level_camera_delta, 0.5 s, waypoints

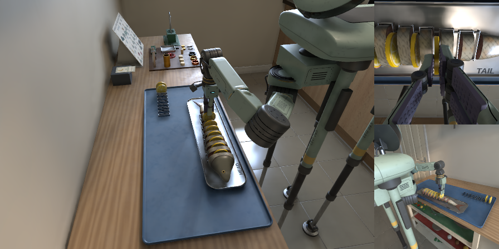R 83 604 839, 0 100 0, -14 0 99, 7. Base. Camera 700, -2 63 78, 100 2 0

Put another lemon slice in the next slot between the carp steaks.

R500509500500500501501 B500500500
